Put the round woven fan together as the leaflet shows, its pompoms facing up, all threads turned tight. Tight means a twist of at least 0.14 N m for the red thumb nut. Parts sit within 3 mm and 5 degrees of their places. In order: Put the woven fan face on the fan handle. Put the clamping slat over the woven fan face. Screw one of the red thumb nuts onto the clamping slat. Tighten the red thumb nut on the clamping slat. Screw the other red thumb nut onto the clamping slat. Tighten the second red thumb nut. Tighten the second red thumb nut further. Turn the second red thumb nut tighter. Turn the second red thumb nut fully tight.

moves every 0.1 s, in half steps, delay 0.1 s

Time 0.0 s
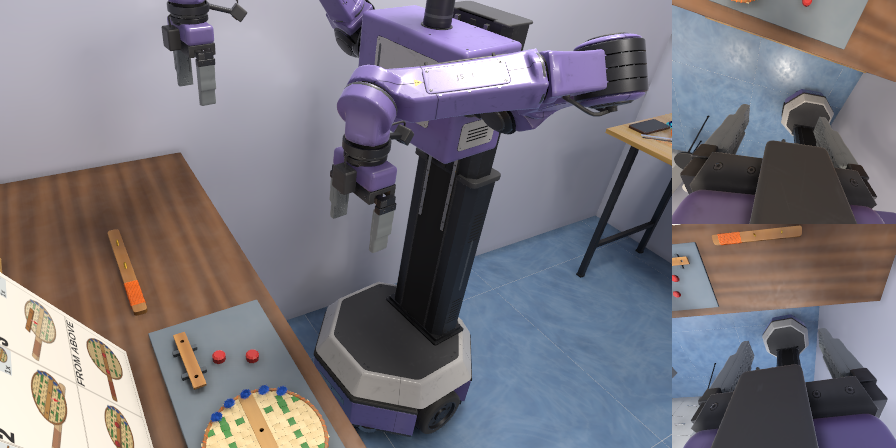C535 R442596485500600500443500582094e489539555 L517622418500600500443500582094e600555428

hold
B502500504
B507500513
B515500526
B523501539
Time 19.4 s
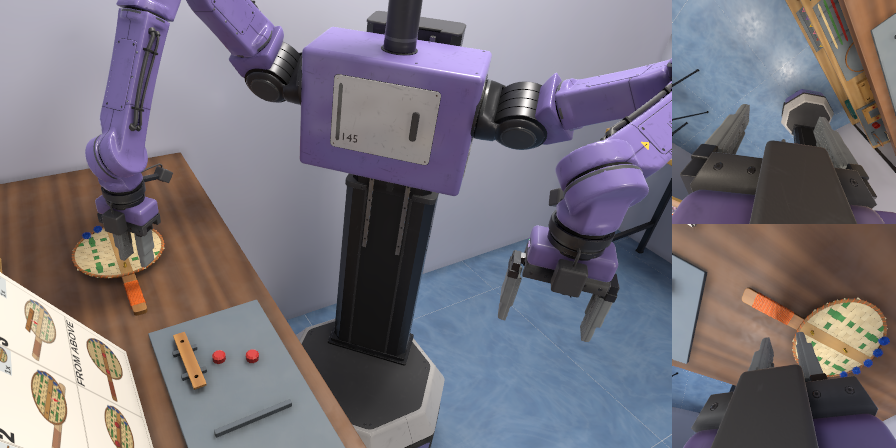C535 R423660434499600501403499525035e440539479 L577622371500600500405500532094e636555429

R591498365499432499500
R591498365499432499500
R587500370499436499500
R581502378499440499500
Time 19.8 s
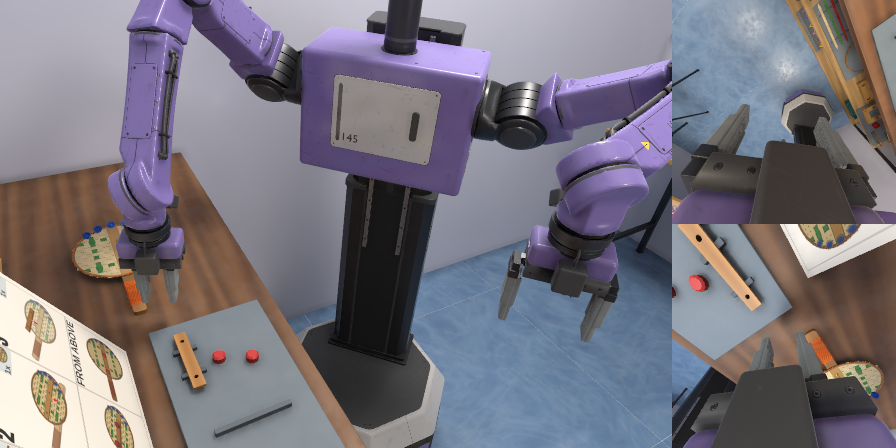C535 R440660409500600501402500482035e444546466 L577622371500600500405500532094e637555429

R565504401497450500500
R545508430497464500500
R525510460497480500500
R508512483
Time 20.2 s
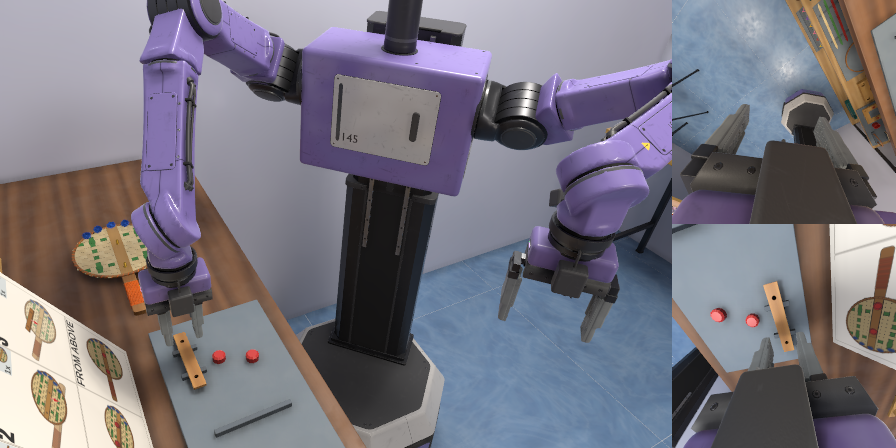C535 R451661392500600501411500454035e448554457 L577622371500600500405500532094e637555429

R501510496
R499508499
hold
hold
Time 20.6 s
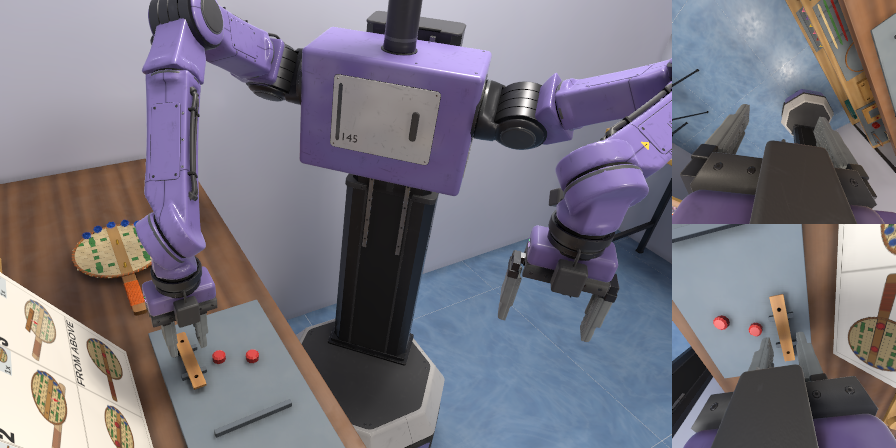C535 R452663391500600500412500452035e448555456 L577622371500600500405500532094e637555429

hold
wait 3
R500504500
R500508500
R500520500
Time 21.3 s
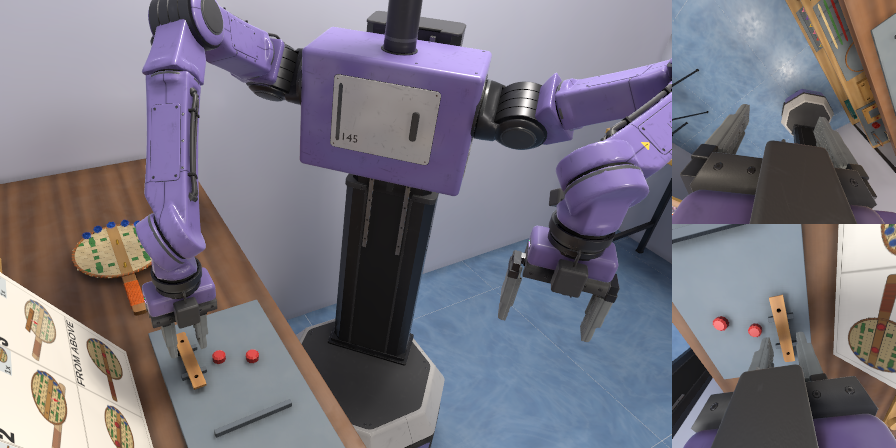C535 R452663391500600500412500452035e448555456 L577622371500600500405500532094e637555429

R500530500
R499534501e491524489
R500530500e491520492
R500520500e494514494
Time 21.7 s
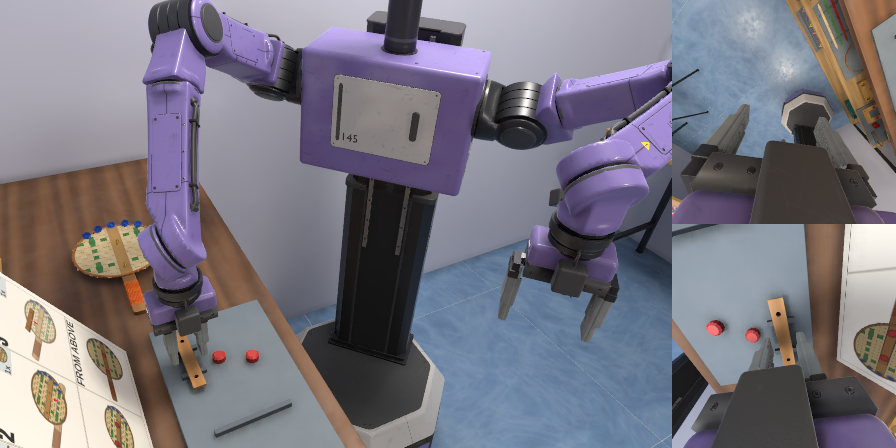C535 R452669391500600500412500452035e447559454 L577622371500600500405500532094e637555429

Re500506497
hold
hold
R500500503500500500465
